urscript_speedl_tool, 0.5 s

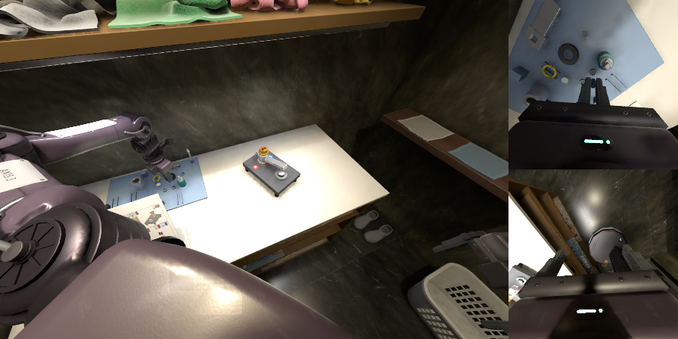R 409 393 43, 0 100 0, 3 0 -100, 110. L -384 605 456, 0 100 0, 87 0 -49, 8. Base. Camera 687, 0 77 64, 100 0 0

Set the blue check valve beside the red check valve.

speedl(in_tool([0.001, -0.001, 0.000, 0.00, 0.00, 0.00]), a=5) # right
rq_move(0) # right
speedl(in_tool([0.132, 0.073, -0.098, 0.00, 0.01, 0.10]), a=5) # left
rq_move(255) # left
set_base([0.000, 0.000, 0.000])
